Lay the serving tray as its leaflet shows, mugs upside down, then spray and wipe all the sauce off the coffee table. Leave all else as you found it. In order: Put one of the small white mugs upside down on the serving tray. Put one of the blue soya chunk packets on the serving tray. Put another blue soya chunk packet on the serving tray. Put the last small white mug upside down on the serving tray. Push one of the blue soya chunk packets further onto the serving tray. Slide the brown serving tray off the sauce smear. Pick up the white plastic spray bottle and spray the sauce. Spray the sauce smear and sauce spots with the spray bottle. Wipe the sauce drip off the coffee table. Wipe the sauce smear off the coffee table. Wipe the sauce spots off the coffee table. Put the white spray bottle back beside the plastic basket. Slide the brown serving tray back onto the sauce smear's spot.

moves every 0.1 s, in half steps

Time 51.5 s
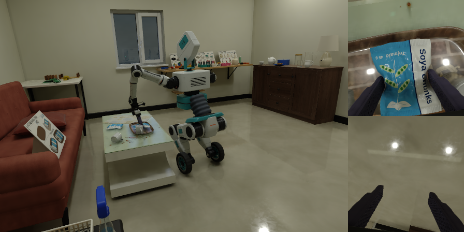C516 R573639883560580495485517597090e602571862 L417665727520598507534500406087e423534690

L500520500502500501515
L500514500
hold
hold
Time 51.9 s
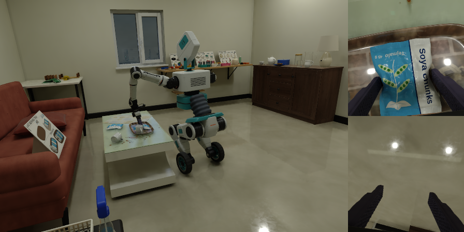C516 R573639883560580495485517597090e602571862 L417668727519598508534501406102e422537690

L500500500e497496508
hold
hold
hold
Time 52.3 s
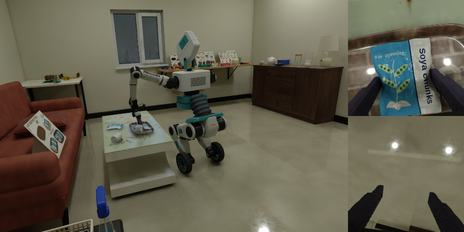C516 R573639883560580495485517597090e602571862 L417668727519598508534501406102e422536691

L500476500
L497452501500500500526
L482440505498502503500
L462446511497504508500
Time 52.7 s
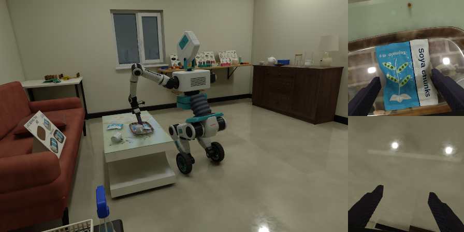C516 R573640883560580495485517597090e602571862 L416661727518598507534501406102e425529690

L432468520497508515500
L406490526496512521500
L396498530494514523500
L394498530495514526500e477518528
